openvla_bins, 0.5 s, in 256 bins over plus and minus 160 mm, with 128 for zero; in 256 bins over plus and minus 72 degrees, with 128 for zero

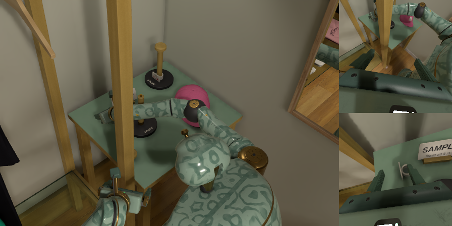R -293 1 1754, -52 -2 85, 78 -43 46, 63. L -121 223 1166, 12 -13 98, 98 18 -10, 110. Base. Camera 1349, 5 -69 -72

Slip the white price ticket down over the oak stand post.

147 120 141 128 126 126 147 128 128 128 128 128 128 255 128 128 128
